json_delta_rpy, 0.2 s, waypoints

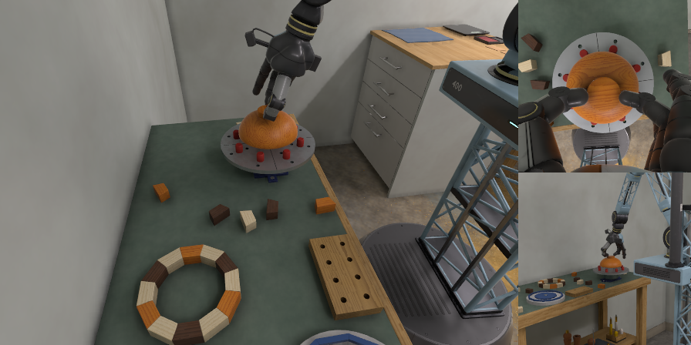R 636 -45 165, 34 -3 -94, -9 -100 0, 42, tips 0 -35 158, 30 94 176, 0 31 161, -30 95 176. Base. Camera 693 597 490, -4 -78 -63, -100 6 -1

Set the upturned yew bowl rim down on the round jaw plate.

{"arm": {"position": {"x": 0.8, "y": -0.7, "z": -4.1}, "rotation": {"roll": -1.1, "pitch": 0.3, "yaw": 0.0}, "grip": 0.18, "thumb": {"thumb_x": 0.0, "thumb_y": 7.9, "thumb_z": -3.8}, "index": {"index_x": 0.0, "index_y": 0.1, "index_z": -0.1}, "middle": {"middle_x": 0.0, "middle_y": -13.1, "middle_z": -5.1}, "ring": {"ring_x": 0.0, "ring_y": -0.1, "ring_z": 0.1}}, "base": {"forward": 0.1, "left": 0.0, "turn_left": 0.0}}
